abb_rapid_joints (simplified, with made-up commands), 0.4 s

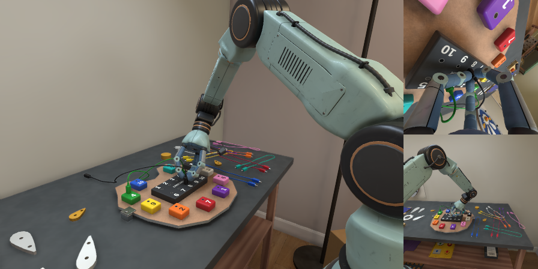R joints 31 41 87 34 75 -154, 432 -141 820, -11 60 -79, -21 76 61, 9, tips 0 -6 142, 14 7 145, -13 6 144. Torso joints 188. Base. Camera 32 391 1143, 53 -80 -27, -83 -56 3
MoveAbsJ [30.8,41.0,86.5,34.1,74.5,-154.5], v10, fine, tool0;
g_MoveTo 8.5;
Set_thumb [0.0,-6.3,142.0];
Set_index [14.1,7.4,144.7];
Set_middle [-13.1,6.2,144.1];
Set_torso [188.5];
Set_base [0.0,0.0,0.0];

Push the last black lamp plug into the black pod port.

MoveAbsJ [30.8,36.3,83.2,31.4,78.0,-152.9], v150, fine, tool0;
g_MoveTo 17.9;
Set_thumb [0.0,-16.5,145.2];
Set_index [14.8,8.0,145.6];
Set_middle [-14.8,7.8,145.1];
Set_base [-0.1,-0.2,0.0];
